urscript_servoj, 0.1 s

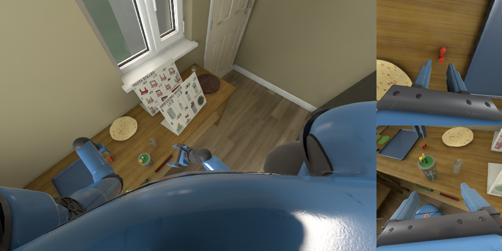R joints -33 -29 121 30 -50 139, 304 35 208, 34 69 -64, 90 -44 0, 94. L joints 37 15 70 0 -84 -6, 439 484 88, 2 1 -100, -51 86 0, 36. Torso joints 810. Base. Camera 93 -14 956, 45 -10 -89, -22 -98 0
servoj([-0.5797, -0.4992, 2.1056, 0.5294, -0.8794, 2.4194]) # right
rq_move(0) # right
servoj([0.6419, 0.2626, 1.2293, -0.0007, -1.4690, -0.1091]) # left
rq_move(157) # left
set_torso([0.810])
set_base([0.000, 0.000, 0.0000])

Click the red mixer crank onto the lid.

servoj([-0.5788, -0.5013, 2.1066, 0.5312, -0.8783, 2.4170]) # right
servoj([0.6560, 0.3198, 1.0929, 0.0030, -1.4079, -0.0452]) # left
set_base([0.000, 0.000, 0.0001])
